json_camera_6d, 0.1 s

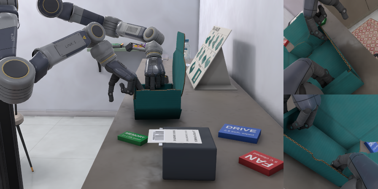R -59 16 1038, -7 96 26, 100 7 0, 71, tips 15 4 124, 23 90 125, 6 90 125, -10 40 66, -22 39 60. L 34 -5 1193, 2 96 26, 4 -26 96, 9, tips 16 -32 125, 23 -54 125, 6 -57 124, -10 -43 58, -21 -40 54. Base. Camera 342, -1 -97 -26
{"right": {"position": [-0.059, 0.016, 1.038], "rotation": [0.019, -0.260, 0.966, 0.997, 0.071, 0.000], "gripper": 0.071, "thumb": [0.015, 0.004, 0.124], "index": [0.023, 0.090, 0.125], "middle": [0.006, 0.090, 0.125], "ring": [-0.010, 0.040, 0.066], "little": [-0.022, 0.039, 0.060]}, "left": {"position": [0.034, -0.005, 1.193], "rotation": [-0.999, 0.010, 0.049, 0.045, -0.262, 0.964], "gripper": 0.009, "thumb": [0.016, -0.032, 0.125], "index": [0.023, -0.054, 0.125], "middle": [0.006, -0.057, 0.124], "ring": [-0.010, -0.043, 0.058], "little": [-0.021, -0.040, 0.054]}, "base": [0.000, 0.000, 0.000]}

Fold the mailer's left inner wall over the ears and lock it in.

{"right": {"position": [-0.066, 0.017, 1.036], "rotation": [0.071, -0.260, 0.963, 0.995, 0.086, -0.050], "gripper": 0.070, "thumb": [0.015, 0.004, 0.124], "index": [0.023, 0.089, 0.125], "middle": [0.006, 0.089, 0.126], "ring": [-0.010, 0.040, 0.066], "little": [-0.021, 0.039, 0.060]}, "left": {"position": [0.036, -0.003, 1.189], "rotation": [-0.997, -0.006, 0.072, 0.071, -0.259, 0.963], "gripper": 0.000, "thumb": [0.016, -0.039, 0.124], "index": [0.023, -0.052, 0.124], "middle": [0.006, -0.057, 0.124], "ring": [-0.010, -0.042, 0.059], "little": [-0.021, -0.040, 0.054]}, "base": [0.000, 0.000, 0.000]}
